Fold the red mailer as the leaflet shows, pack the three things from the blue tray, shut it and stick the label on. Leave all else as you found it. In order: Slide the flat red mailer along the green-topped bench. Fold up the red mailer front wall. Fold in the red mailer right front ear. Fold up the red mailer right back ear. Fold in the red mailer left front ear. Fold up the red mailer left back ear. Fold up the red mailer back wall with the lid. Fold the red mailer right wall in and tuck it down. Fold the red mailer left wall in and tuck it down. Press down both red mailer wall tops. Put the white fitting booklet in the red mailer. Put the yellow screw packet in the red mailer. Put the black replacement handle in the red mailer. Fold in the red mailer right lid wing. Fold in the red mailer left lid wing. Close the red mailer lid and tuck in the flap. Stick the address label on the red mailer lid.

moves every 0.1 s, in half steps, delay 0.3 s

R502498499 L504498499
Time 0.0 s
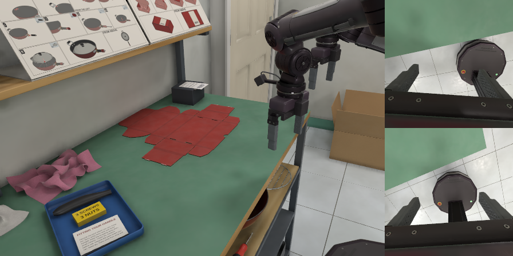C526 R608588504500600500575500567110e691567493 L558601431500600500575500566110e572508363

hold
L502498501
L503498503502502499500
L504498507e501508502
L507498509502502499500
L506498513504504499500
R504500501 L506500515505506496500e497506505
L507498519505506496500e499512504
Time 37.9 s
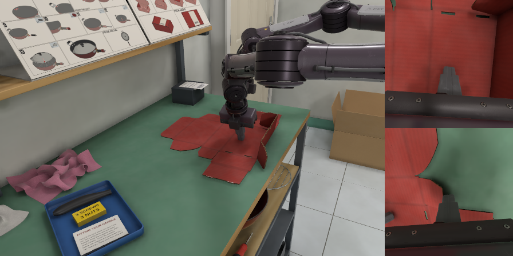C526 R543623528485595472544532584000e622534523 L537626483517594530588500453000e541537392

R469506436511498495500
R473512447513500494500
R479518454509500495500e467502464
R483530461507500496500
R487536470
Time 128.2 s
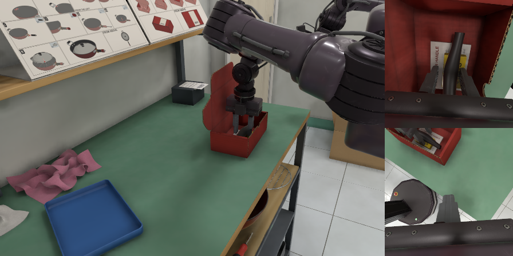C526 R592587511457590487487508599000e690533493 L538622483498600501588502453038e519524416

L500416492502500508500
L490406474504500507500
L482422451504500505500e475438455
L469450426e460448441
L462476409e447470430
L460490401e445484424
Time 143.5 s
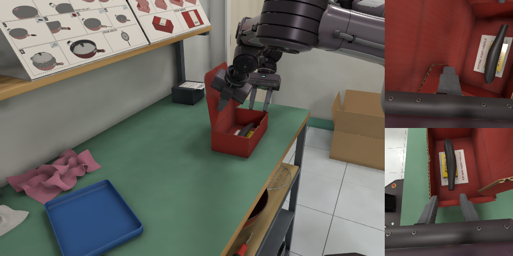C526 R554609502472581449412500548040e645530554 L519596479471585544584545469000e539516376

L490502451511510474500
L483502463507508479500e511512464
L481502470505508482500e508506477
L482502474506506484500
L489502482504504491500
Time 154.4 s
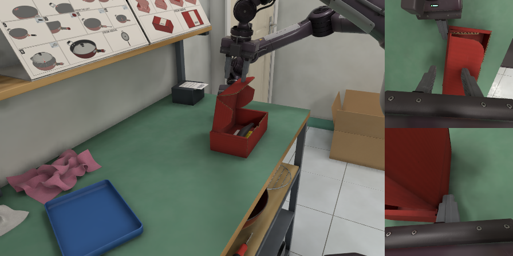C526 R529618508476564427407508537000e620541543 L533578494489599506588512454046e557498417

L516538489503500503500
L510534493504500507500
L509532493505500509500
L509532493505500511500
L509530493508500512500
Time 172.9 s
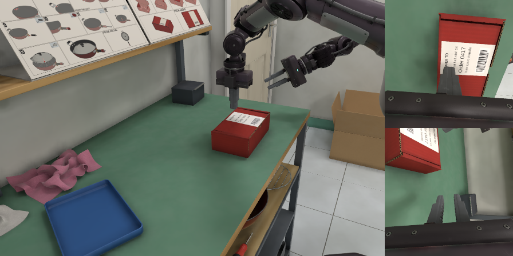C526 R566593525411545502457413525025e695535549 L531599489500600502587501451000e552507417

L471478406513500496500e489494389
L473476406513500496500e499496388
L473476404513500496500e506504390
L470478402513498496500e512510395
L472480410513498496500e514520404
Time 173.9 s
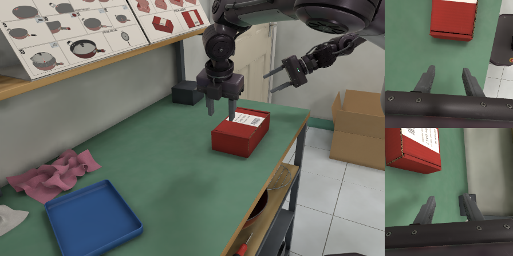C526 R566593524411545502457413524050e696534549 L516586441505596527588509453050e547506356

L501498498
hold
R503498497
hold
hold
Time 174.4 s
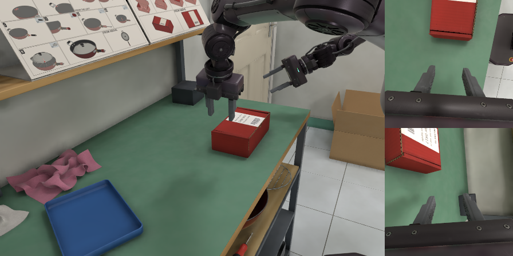C526 R566593525411545502457413525050e696534549 L516586441505596527588508453050e547506356

hold
hold
hold
hold
hold
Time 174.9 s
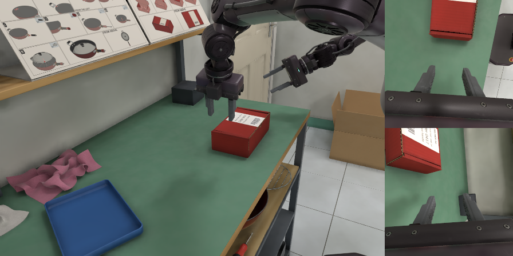C526 R567593524411545502457413525050e696534548 L516586441505596527588508453050e547506356

hold
hold
hold
hold
hold
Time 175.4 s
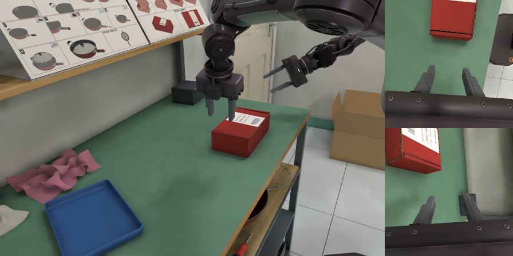C526 R566593524411545502457413525050e696534548 L516586441505596527588508453050e547506356

done
